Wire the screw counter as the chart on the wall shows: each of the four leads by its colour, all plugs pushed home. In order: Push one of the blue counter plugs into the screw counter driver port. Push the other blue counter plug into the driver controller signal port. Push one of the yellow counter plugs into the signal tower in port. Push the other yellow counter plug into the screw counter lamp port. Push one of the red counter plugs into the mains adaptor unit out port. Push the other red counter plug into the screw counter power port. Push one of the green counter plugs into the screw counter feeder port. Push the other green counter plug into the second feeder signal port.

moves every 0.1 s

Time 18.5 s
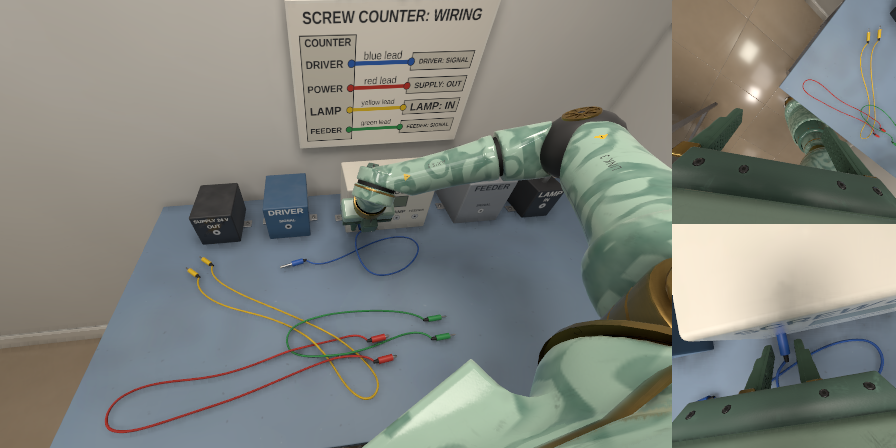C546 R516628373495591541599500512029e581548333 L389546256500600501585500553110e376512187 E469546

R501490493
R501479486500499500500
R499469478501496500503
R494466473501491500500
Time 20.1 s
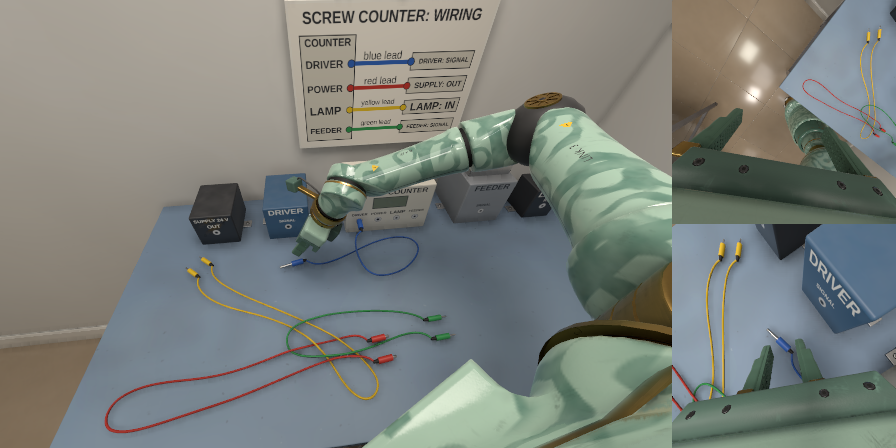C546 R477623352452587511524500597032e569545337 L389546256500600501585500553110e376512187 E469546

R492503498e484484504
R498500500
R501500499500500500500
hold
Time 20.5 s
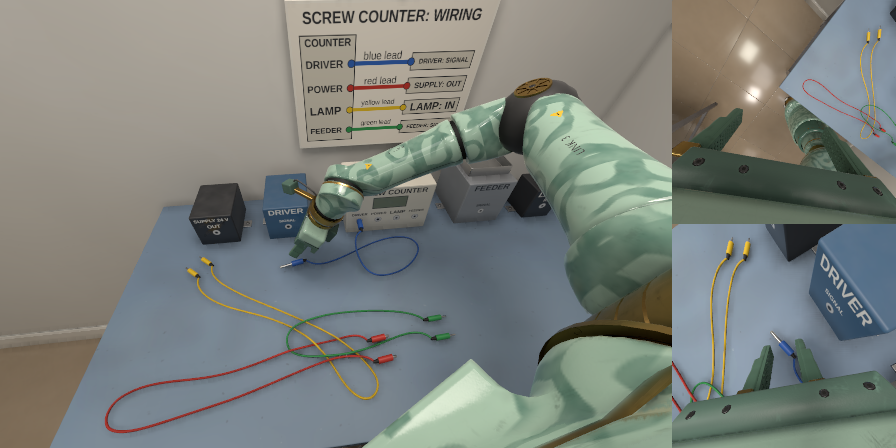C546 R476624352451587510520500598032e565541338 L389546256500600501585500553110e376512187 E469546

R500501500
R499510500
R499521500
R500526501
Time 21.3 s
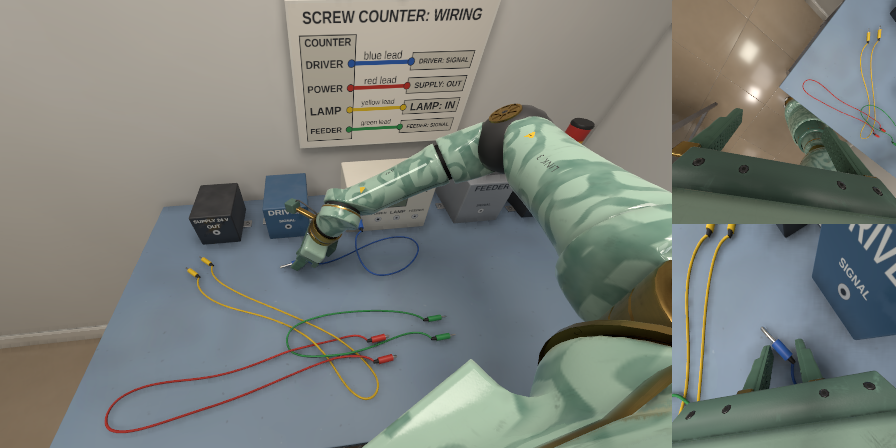C546 R476637353451587510520500598032e561548338 L389546256500600501585499553110e376512187 E469546

hold
hold
hold
R500500500500500500468
hold
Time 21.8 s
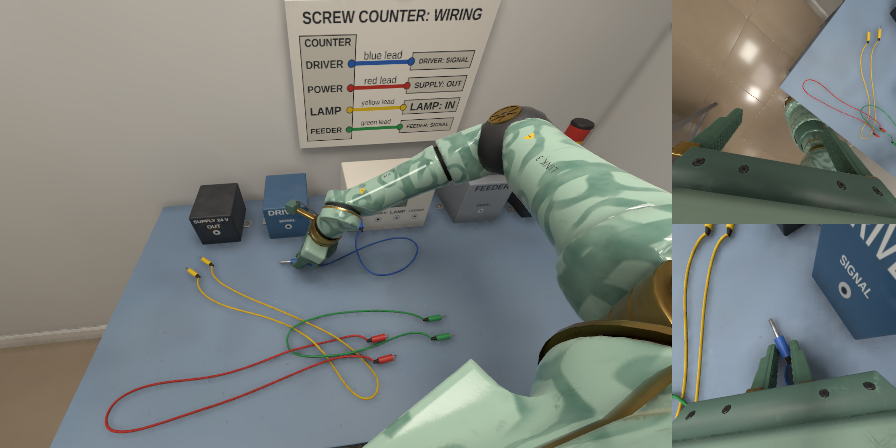C546 R476638353451587510520500598013e561549338 L389546256500600501585499553110e376512187 E469546

hold
hold
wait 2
R500487500
R500473500500502500500
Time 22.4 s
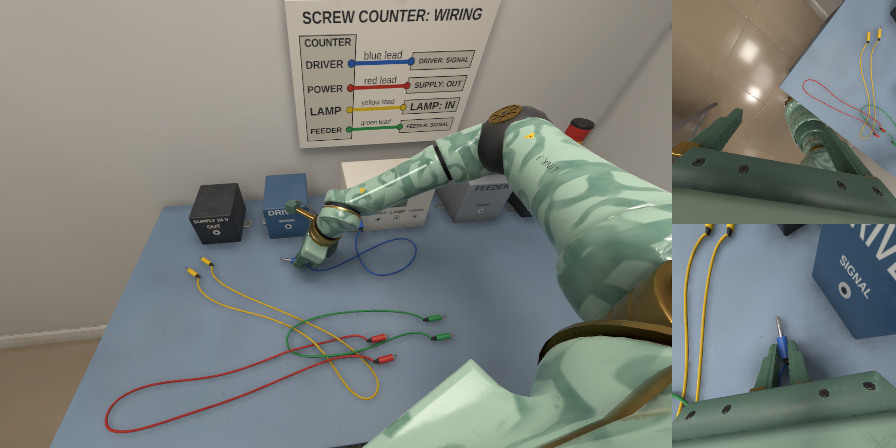C546 R476636352451587510520500598013e562548338 L389546256500600501585499553110e376512187 E469546

R501461501500507500500
R503460501500513499500
R503471502500520499500
R504486504500526500500
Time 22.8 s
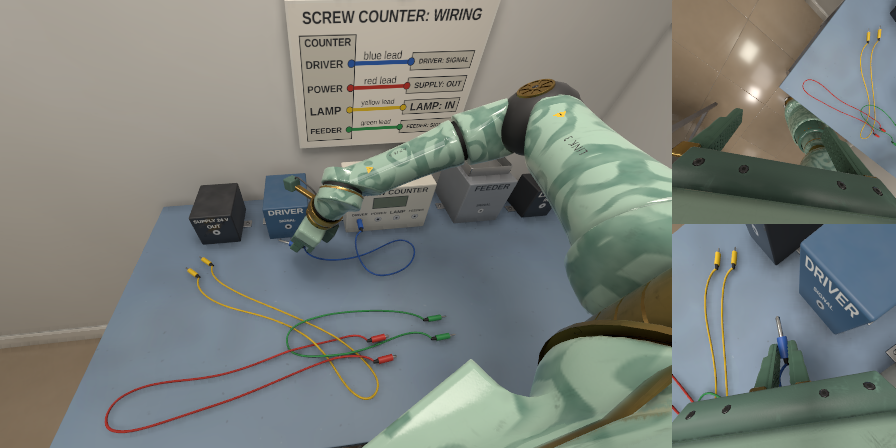C546 R477622353454587518537500593013e566541338 L389546256500600501585499553110e376512187 E469546

R504497504501529500500
R504500504501529500500
R504501504501529500500
R505501504500529500500
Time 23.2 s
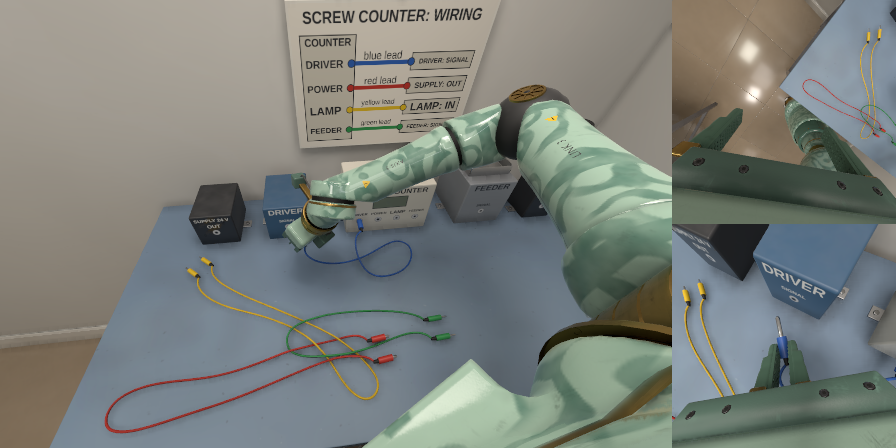C546 R478621355465587536571500570013e563543338 L389546256500600501585500553110e376512187 E469546

R505501503500529500500
R506501503500530500500
R505501503501529499500
R505501503501527499500
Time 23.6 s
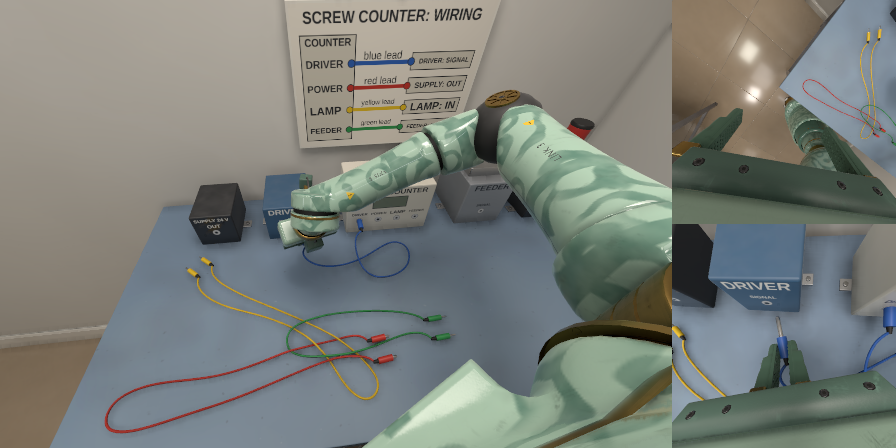C546 R481622356483587547594500535013e555545339 L389546256500600501585500553110e376512187 E469546

R504501502500521500500
R503501501500515500500
R502500501500508500500
hold
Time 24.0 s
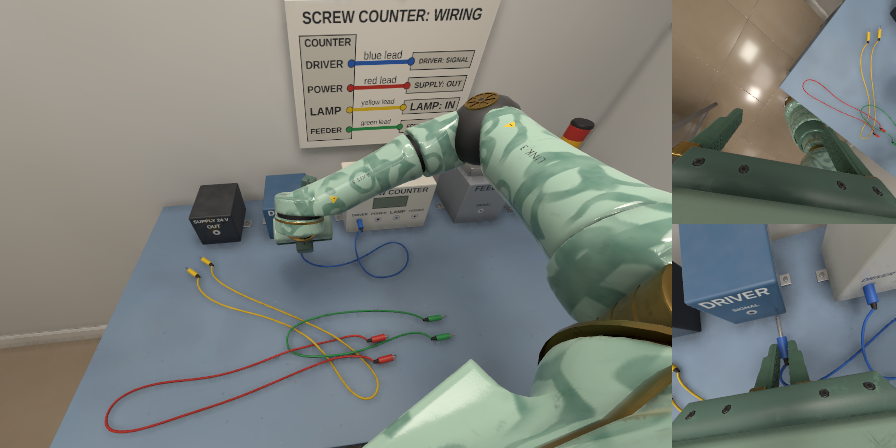C546 R482622357494586550599500512013e550545339 L389546256500600501585500553110e376512187 E469546

hold
R491503500
R482507501
R476510501
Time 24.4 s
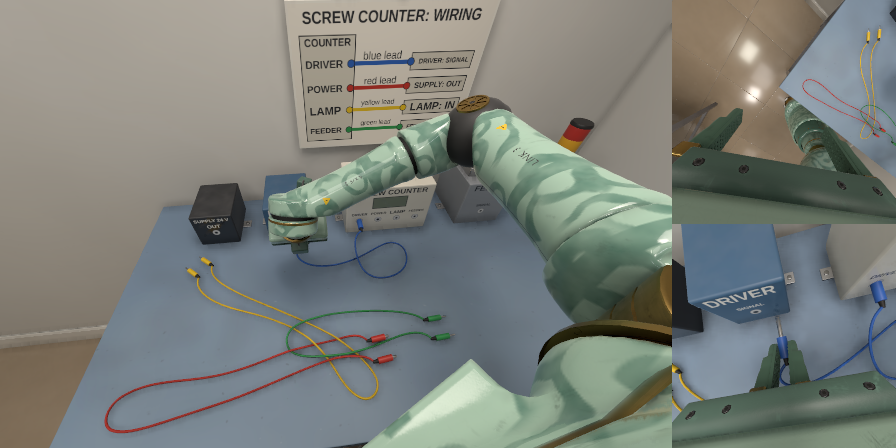C546 R478624357494587550599500512013e546547339 L389546256500600501585500553110e376512187 E469546

R476510502500500500500
R480509504
R487507506
R494504504
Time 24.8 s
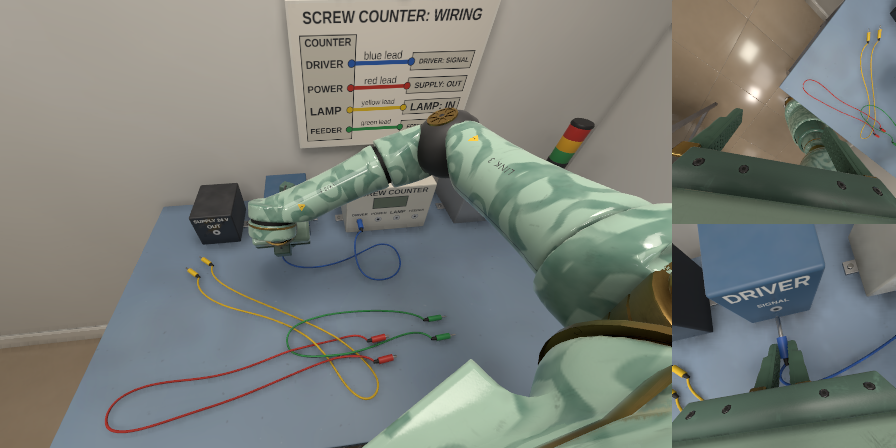C546 R470628359495587550599499511013e538550337 L389546256500600501585500553110e376512187 E469546

hold
hold
hold
hold
R502499505
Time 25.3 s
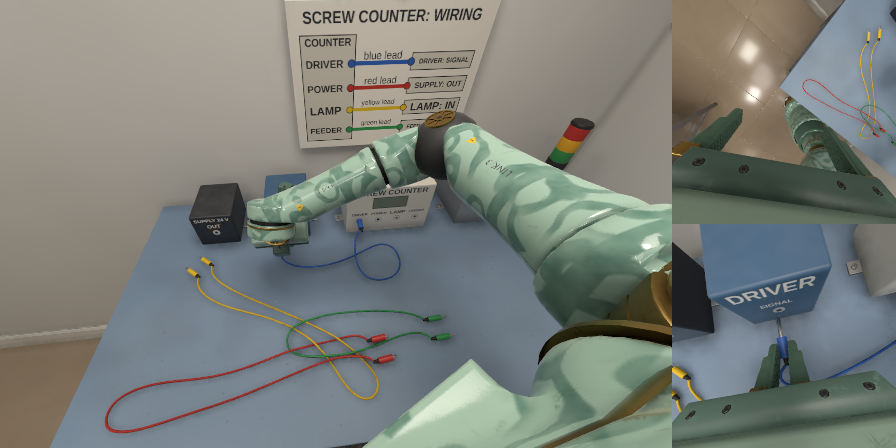C546 R470628360494587550599500512013e538550337 L389546256500600501585499553110e376512187 E469546

R503499509
R502499510
R500500508
R499500505
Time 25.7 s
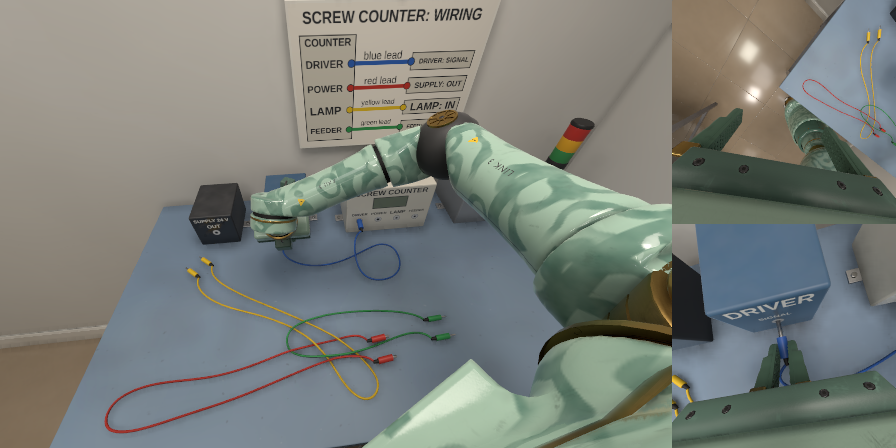C546 R470628364494587550599500512013e539550337 L389546256500600501585499553110e376512187 E469546

hold
hold
R499499505
R499499511
R498499514
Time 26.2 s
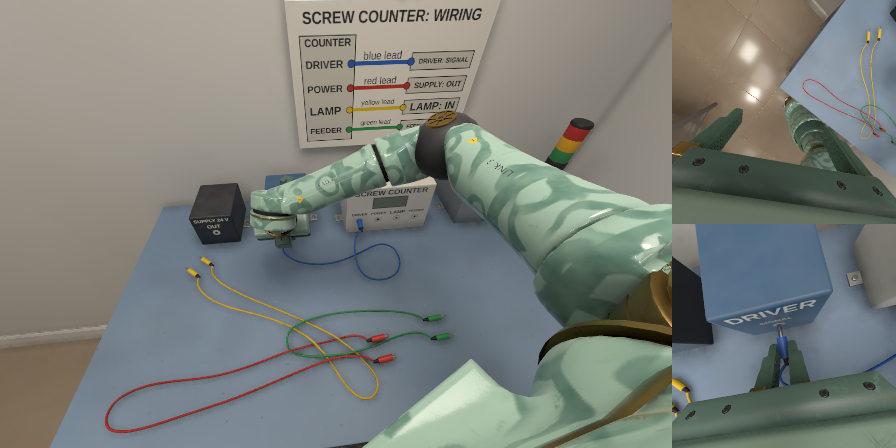C546 R470628366495587549599500512013e538551337 L389546256500600501585499553110e376512188 E469546

R498500516
R498500516
R498500517
R499500512
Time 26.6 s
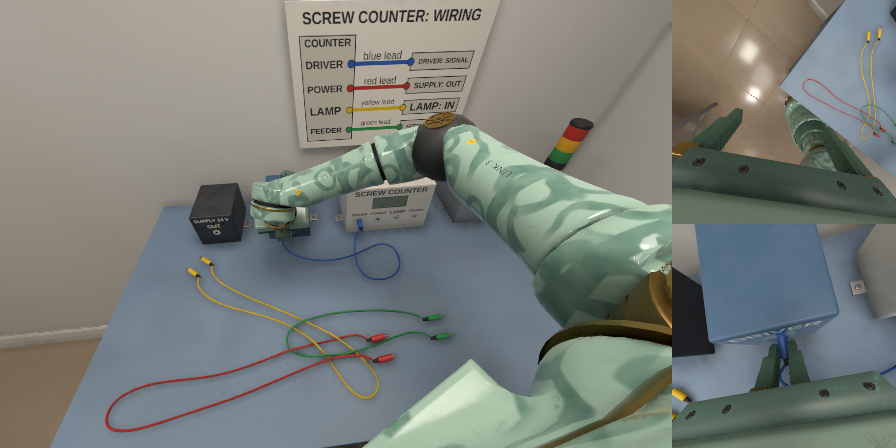C546 R469628370495587548599499512013e538551337 L389546256500600501585499553110e376512188 E469546

hold
R500500504
R501500500
R501499499
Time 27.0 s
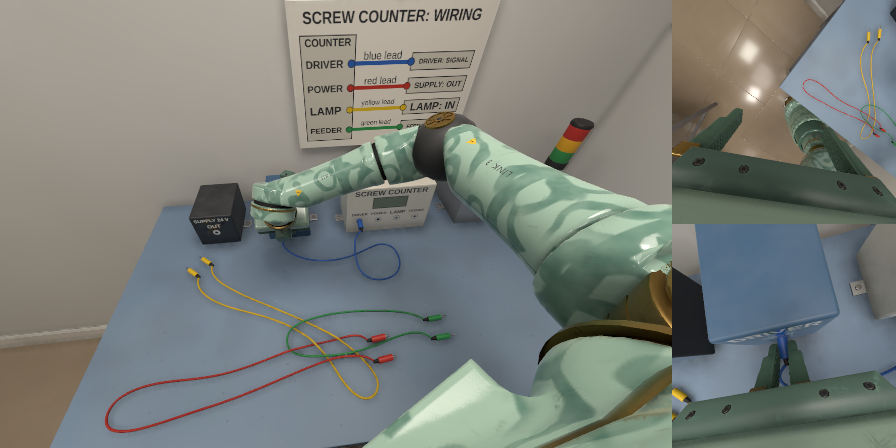C546 R469628369495587549599500512013e538551337 L389546256500600501585499553110e376512187 E469546

hold
hold
hold
R500499499500500500516
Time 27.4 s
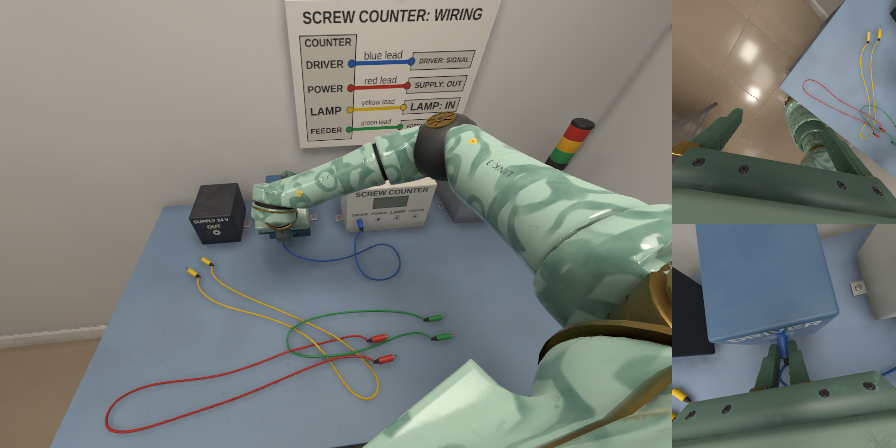C546 R470628369494587549599500512013e538551337 L389546256500600501585499553110e377512187 E469546

hold
hold
hold
R501498499
R501489493
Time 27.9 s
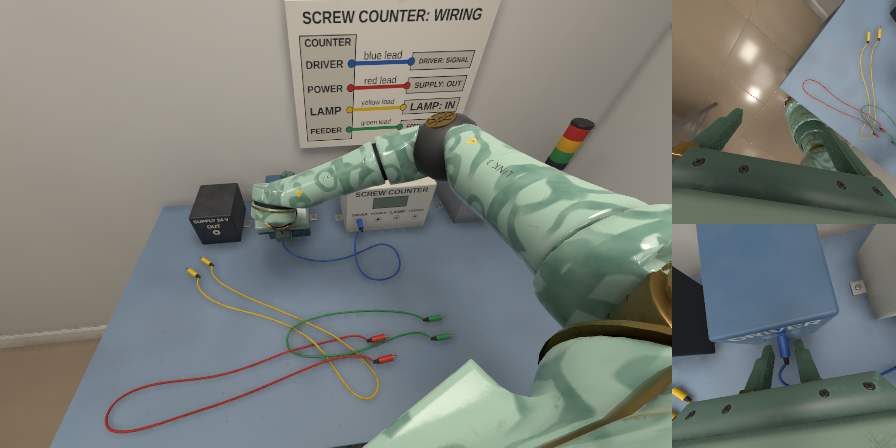C546 R470628369494587549599500512029e538551337 L389546256500600501585499553110e376512187 E469546

R501478485500499500496
R495468476500496500500
R486466471500492500500
R467476473500485500500
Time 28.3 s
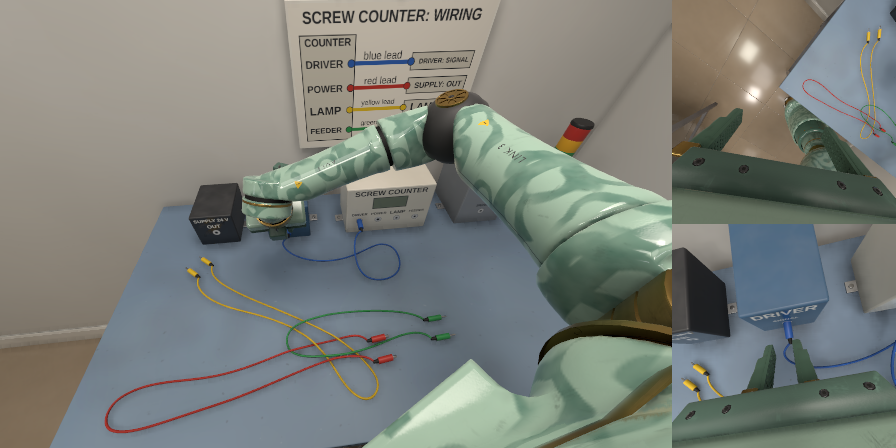C546 R467617360491587549598500518025e539543338 L389546256500600501585500553110e376512187 E469546

R449491477500477500500
R439502481500473500500
R437506482500472500500
R439508483500472501500
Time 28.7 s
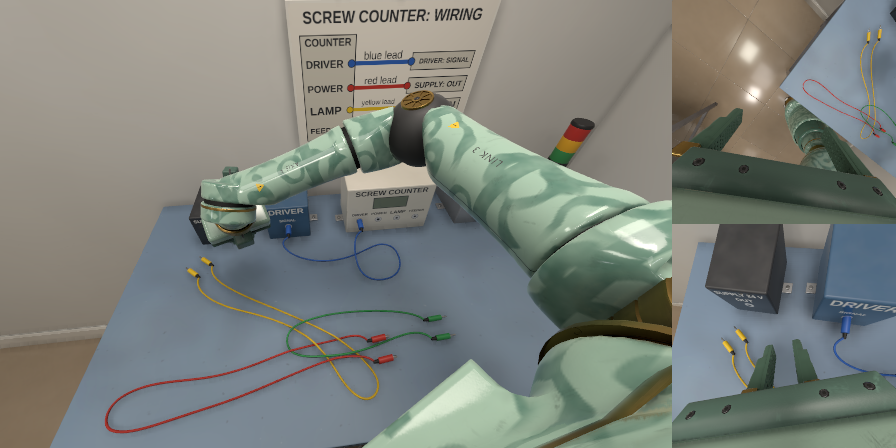C546 R444615352476587543586499550025e525544334 L389546256500600501585500553110e377512187 E469546

R441511484500473501500
R445514486500475501500
R450515486500477501500
R461513489500482501500
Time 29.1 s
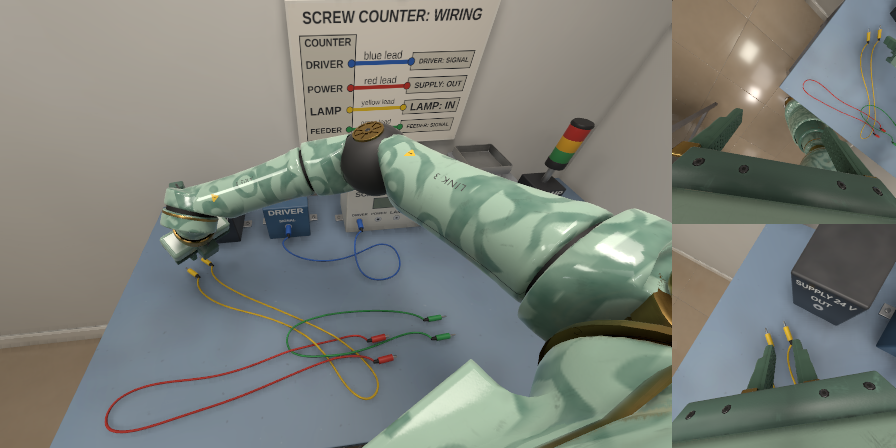C546 R422621346462587531563499577025e511551326 L389546256500600501585500553110e377512187 E469546

R473509492500488501500
R486505496500493501500
hold
hold
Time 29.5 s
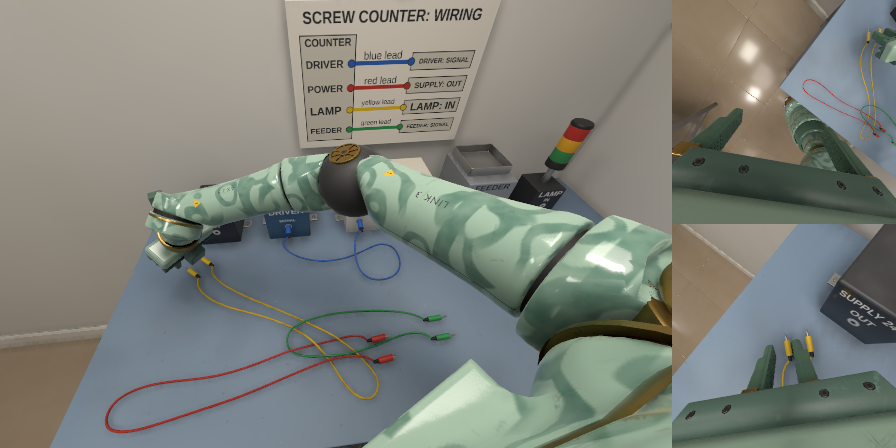C546 R414624344458587527553500585025e505554322 L389546256500600501585500553110e376512187 E469546

hold
R500510501500501501500
R500521501
R500526501500501500500
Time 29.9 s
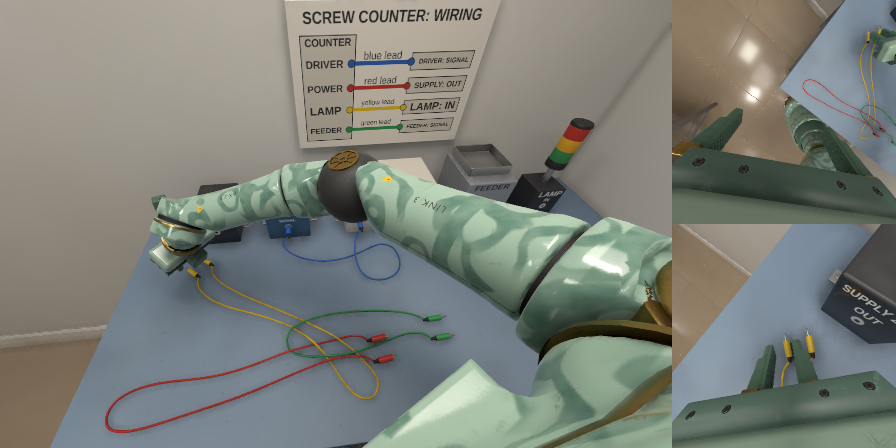C546 R414628344458587527554500584025e505557321 L389546256500600501585499553110e376512187 E469546

R501524501501501500500
R501520500
R500514500
R500507500
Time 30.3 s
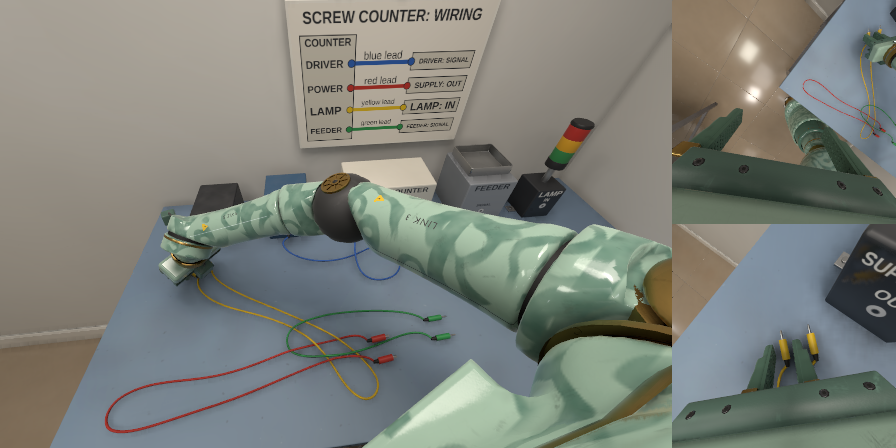C546 R414637345458587528555500584025e503563317 L389546256500600501585499553110e376512187 E469546

hold
hold
hold
R501500500500500500475
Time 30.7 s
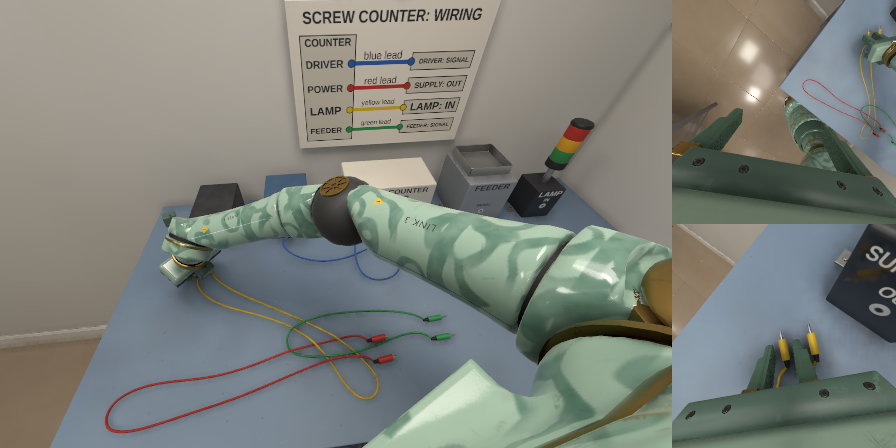C546 R414637345458587528555500584025e503563317 L389546256500600501585499553110e376512187 E469546

hold
hold
hold
hold
hold
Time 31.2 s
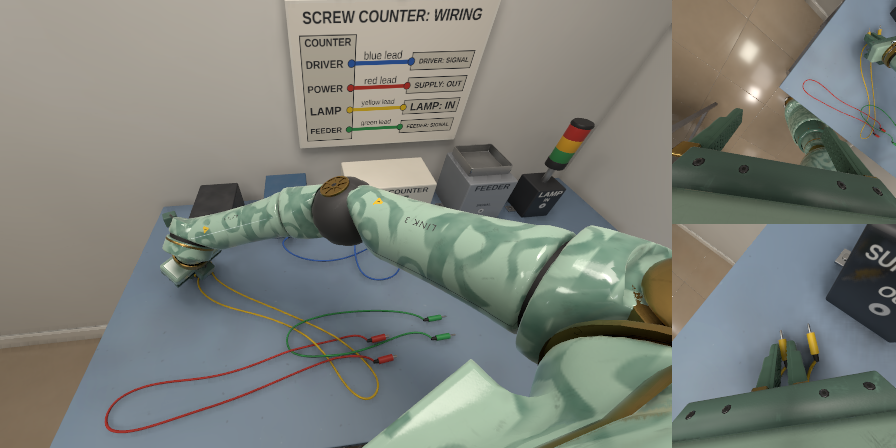C546 R414638345458587528555500584010e503563317 L389546256500600501585499553110e376512187 E469546

R500487500
R501474500e507487511
R507461500500502500500
R515456499500504500500
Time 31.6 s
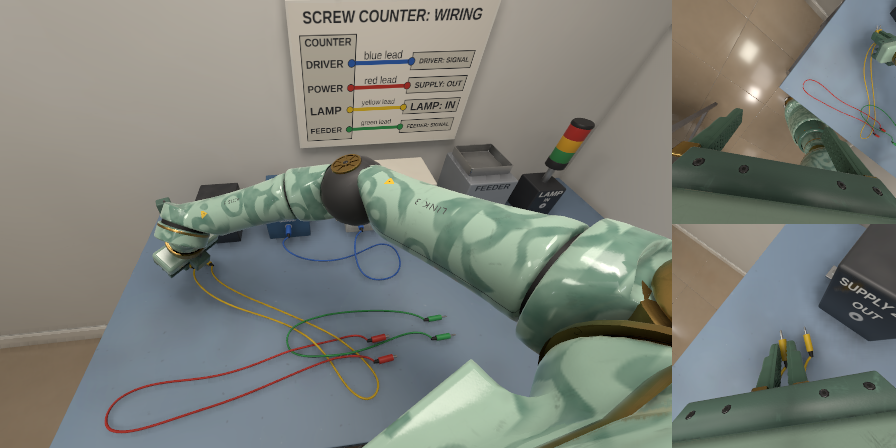C546 R416626345458586529556500583010e506558321 L389546256500600501585499553110e377512187 E469546

R530460499500508500500
R545468498499511500500
R556477498499514499500
R561483498499515499500
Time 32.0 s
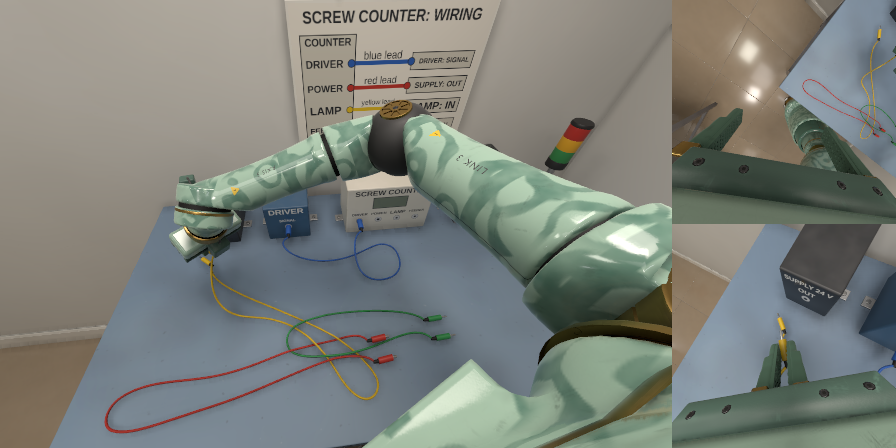C546 R434613344463586535569500572010e520545332 L389546256500600501585499553110e376512187 E469546

R563488497500516499500
R564490497500517499500e545487513
R564494497499517499500
R563498498499516499500
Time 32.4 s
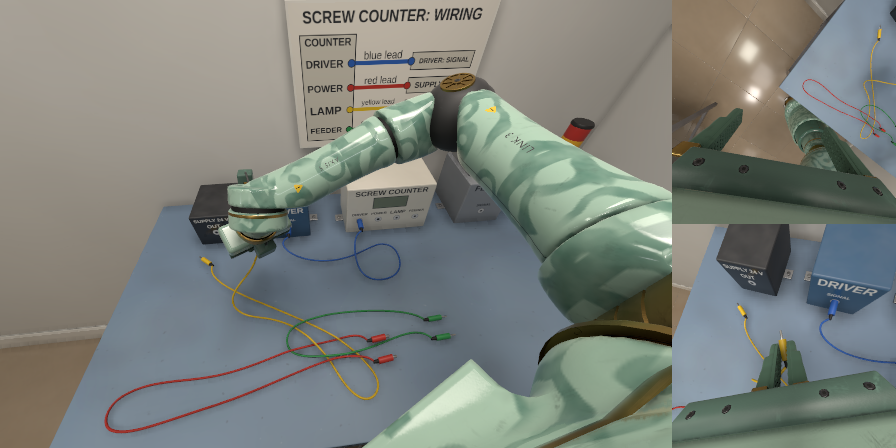C546 R460610342471586542584501555010e539539338 L389546256500600501585499553110e376512187 E469546

R561504498500516499500
R555509497500515499500
R542511497500511499500
R528509499500507499500
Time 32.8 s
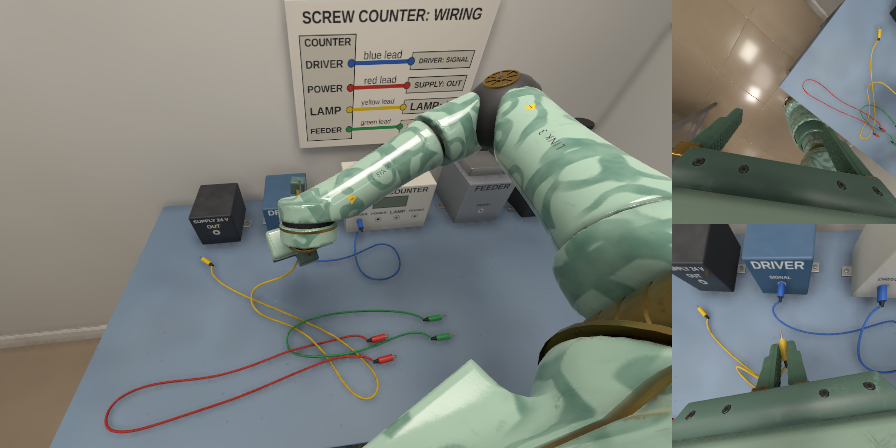C546 R480613342480586546592501539010e553539339 L389546256500600501585499553110e376512187 E469546

R514506499500504499500
hold
hold
hold
hold
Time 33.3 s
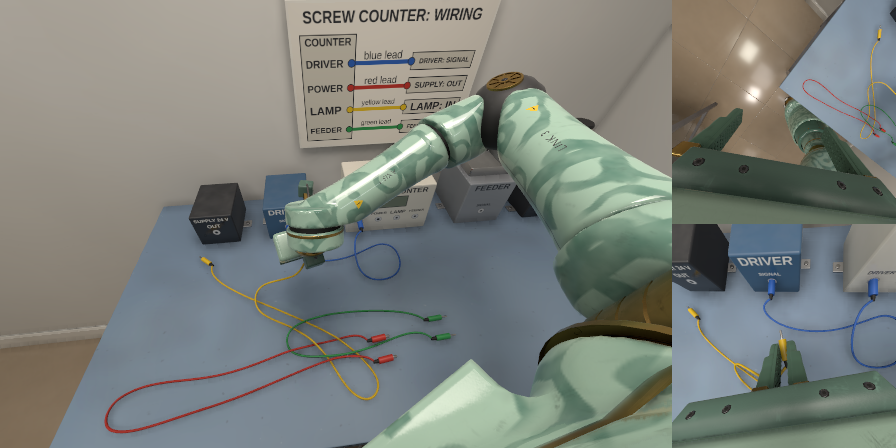C546 R482614341481586547593500537010e555539339 L389546256500600501585499553110e376512187 E469546

B499495492
B496485478
B493475461
R505500502 B491467447
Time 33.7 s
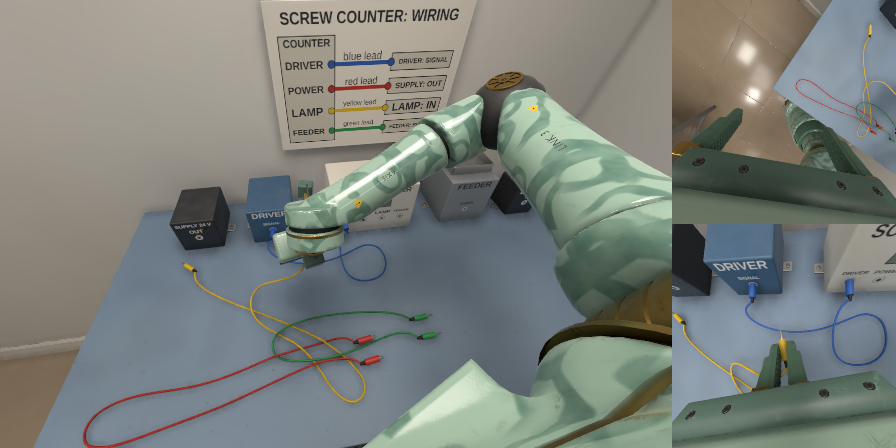C546 R482614342482586547593499537010e556539339 L389546256501600501585499553110e377512188 E469546

B488460437
B486456430
B486454427
B487455429
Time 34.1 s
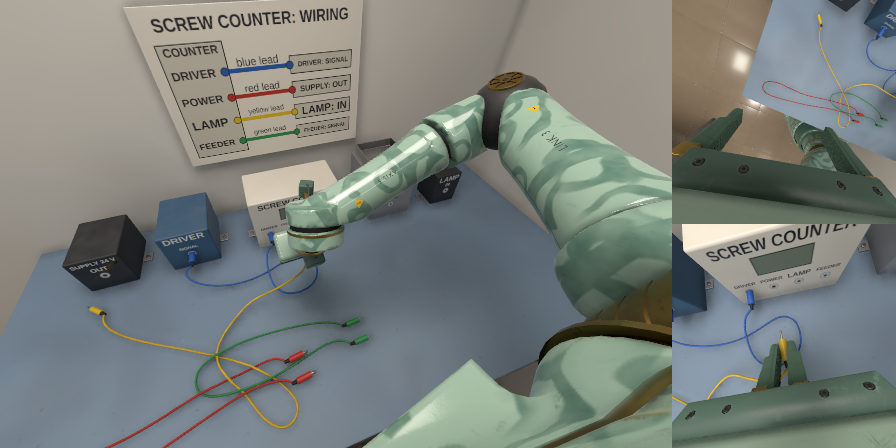C546 R482614342481586547593500537010e555539339 L389546256500600501585499553110e376512187 E469546

B488458435
B490465444
B492473457
B495483474
